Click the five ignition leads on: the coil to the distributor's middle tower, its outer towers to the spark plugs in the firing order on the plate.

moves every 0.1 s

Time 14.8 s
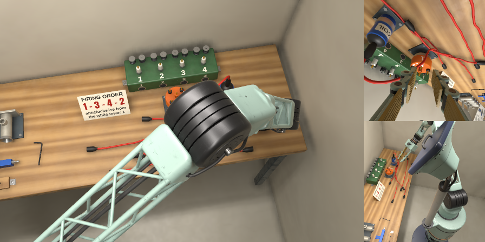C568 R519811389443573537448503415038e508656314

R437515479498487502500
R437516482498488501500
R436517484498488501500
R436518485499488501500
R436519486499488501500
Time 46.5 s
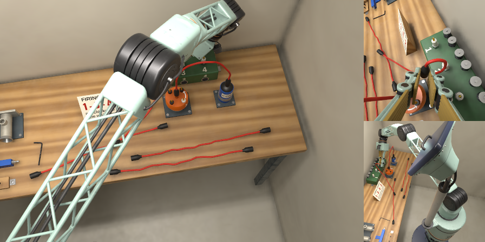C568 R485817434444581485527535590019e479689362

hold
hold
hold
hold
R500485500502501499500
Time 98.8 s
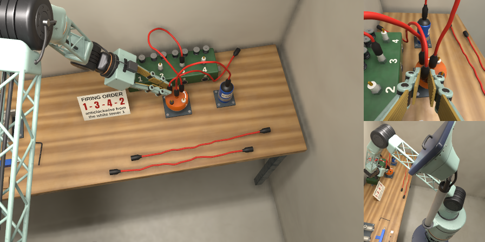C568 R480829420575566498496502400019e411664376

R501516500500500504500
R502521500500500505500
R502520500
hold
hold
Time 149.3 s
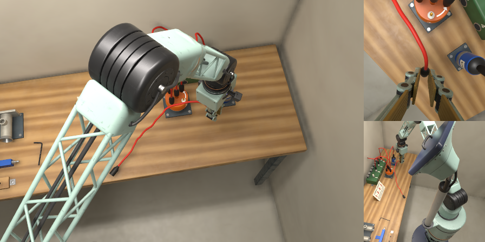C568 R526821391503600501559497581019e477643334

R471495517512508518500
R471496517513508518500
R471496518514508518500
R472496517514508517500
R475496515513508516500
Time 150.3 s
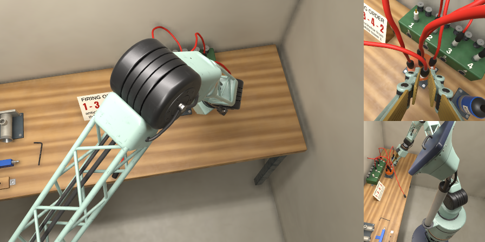C568 R502818407467585541578500563019e487645328

hold
R500501499
hold
hold
hold
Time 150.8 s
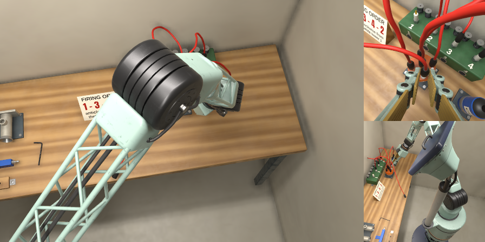C568 R501818406466585541578501563019e487646328

hold
hold
R500506500501499501500
R500512500
R501514500501499501500
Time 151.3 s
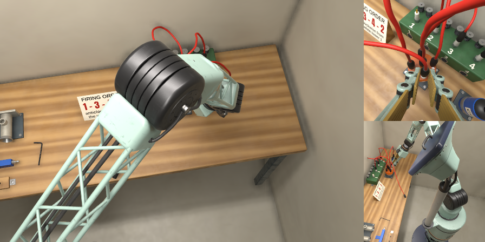C568 R501821406465584541577501564019e489648329

R500512500
R500511500
R499512501
R500513500500501499500
R500515501499501498500
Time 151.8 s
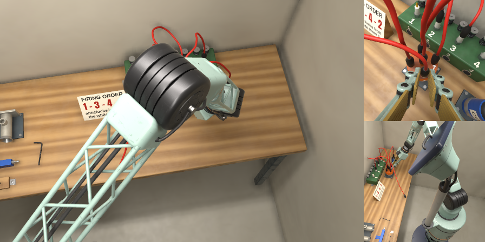C568 R501827406464584542577501564019e491653331

R499517501498500498500
R499521502497500498500
R499521502
hold
hold
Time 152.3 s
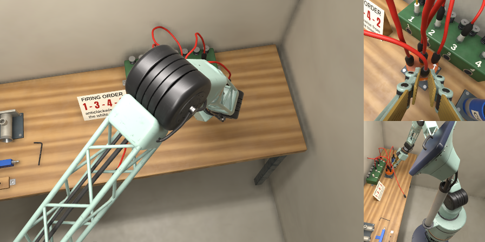C568 R501829406465584542577500564019e492655332

R500510501498500499500
R500504500499500500500
R500501499500501500500
R500499500
R501498500
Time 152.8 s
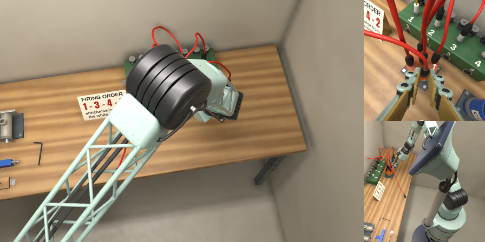C568 R501829406465583543577500564019e492654331

hold
hold
hold
R501498499500500500510
hold
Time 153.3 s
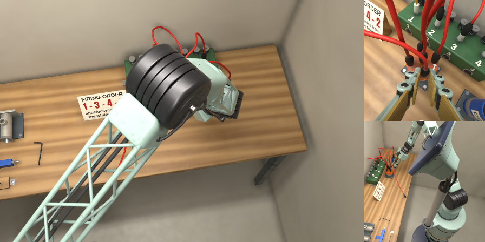C568 R501829406465584542577500564019e491654331

hold
hold
hold
hold
hold
hold
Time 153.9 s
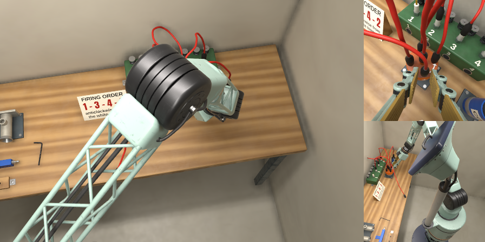C568 R501828406465584542577500564030e491654331

R504491496
R508481490500499500508
R511473483500498499500
R511472480500495497500
R505477478499489495500
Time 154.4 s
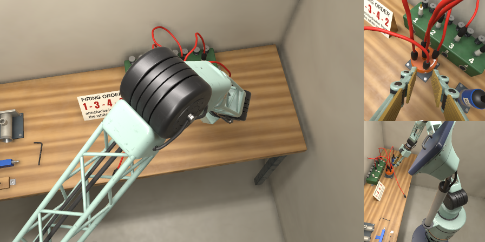C568 R506817398466585541573497568038e491645324

R496484478497482493500
R484490474494476492500
R474491466492473491500
R465493458491473492500
R457496454490474493500
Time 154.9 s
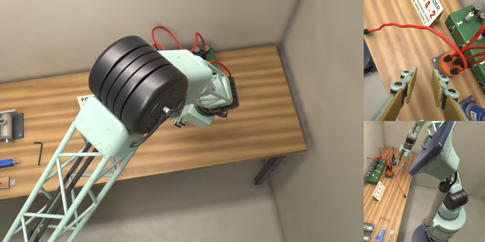C568 R493812380466593517537496593037e481634322

R452500454489474494500
R449504455489475495500
R448509458488475495500
R447513460488474496500
R446518464488472496500
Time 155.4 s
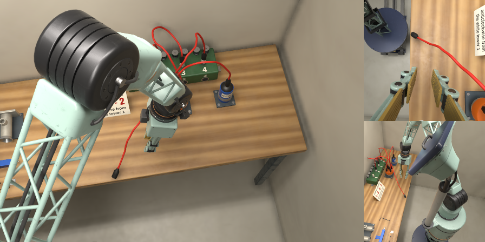C568 R466816358476596488491511599037e462626328

R446522466488471496500
R448526473489472496500
R452528479490472497500
R458531485490475498500
R463532490491479498500
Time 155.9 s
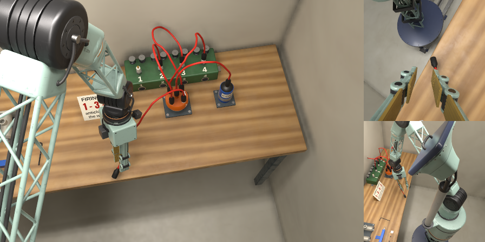C568 R440831346495593463447529580037e438635350

R470529493493485499500
R477523495496490500500
R487513497498495501500
hold
R500500500
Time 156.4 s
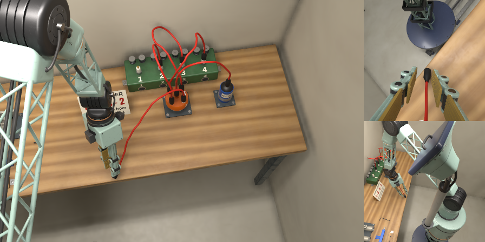C568 R432839344501590457437534570037e426646362

hold
R500501500
R500507499500500501500
R500515497499499502500
R501519497499499502500
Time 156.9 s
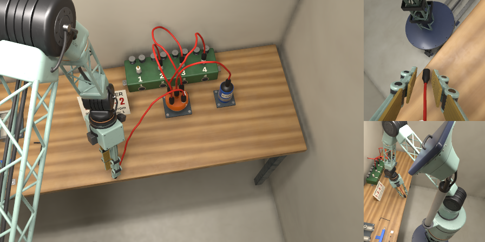C568 R432843343499590456436533569037e428649364

R500518496
R500515497
R500512498
R500507499
R500503500
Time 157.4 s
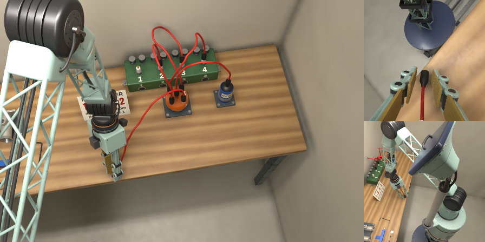C568 R432850342499590456436533569037e430656368

R500501500
R500501500500500500462
R500500500
hold
hold
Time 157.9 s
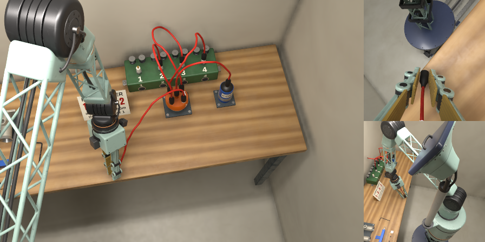C568 R432850342499590456436533569020e430657368

hold
hold
hold
hold
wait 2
R501487505502500499500
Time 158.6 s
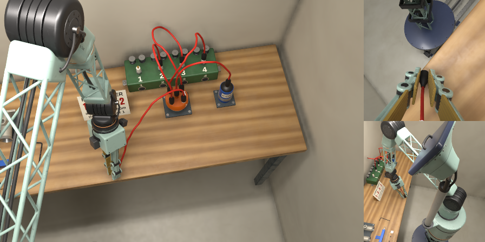C568 R432850342499590456436533569019e430657368

R502473511504501497500
R504465522506502495500
R507465534508503493500
R509465544509504491500
R509467550510505490500
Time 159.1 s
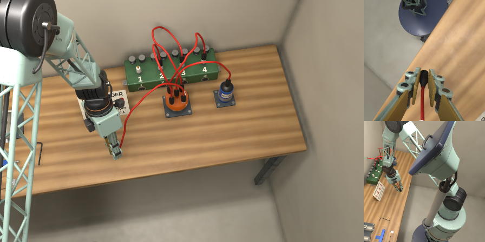C568 R436831359508595470444529577019e423638357

R510471554511505490500
R510473556512505490500
R510476557513505490500
R510479559513504489500
R509484560512503489500
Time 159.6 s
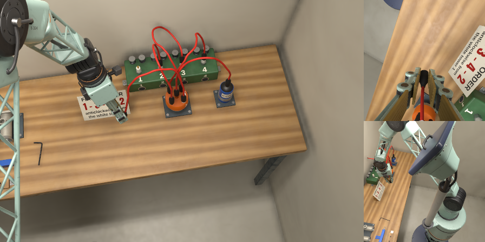C568 R441817390523597488456521587019e415629351

R509488562512502488500
R510491563513502488500
R509493563514502489500
R509495561514502490500
R509497558513502490500
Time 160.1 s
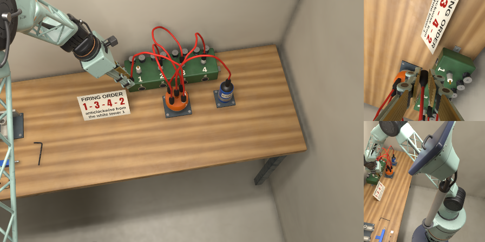C568 R446813423539592505465510593019e407634356

R508500552512501490500
R506501545511501491500
R504503534509501493500
R504505524507500494500
R503505512
